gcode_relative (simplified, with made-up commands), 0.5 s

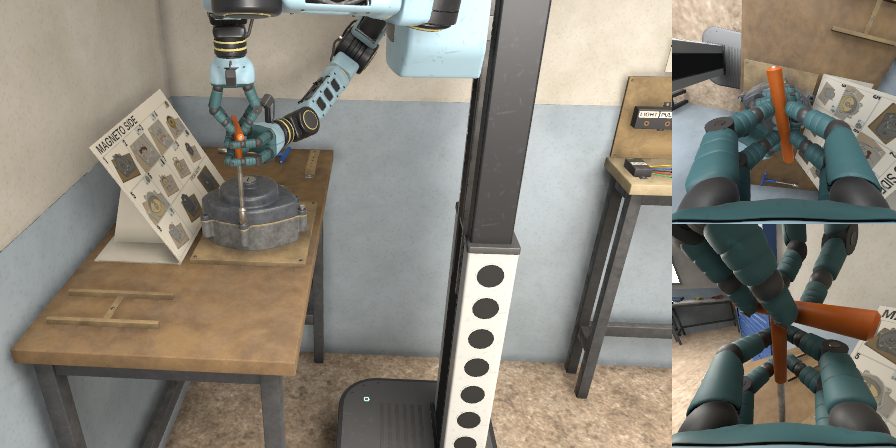R 426 84 1092, 52 86 1, 86 -52 1, 0, tips 19 -8 130, 19 5 130, -19 6 130, -19 -7 131. L 415 74 1146, 1 0 -100, 98 18 1, 7, tips 19 8 130, 19 -16 130, -19 -10 130, -19 13 130. Base. Camera 155 1162 1520, 5 -88 -47, -100 -6 0

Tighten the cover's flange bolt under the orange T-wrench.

T2 G91 G1 X-0.9 Y-0.8 Z-0.1 A-0.1 B0.1 C-25.4 S0.0
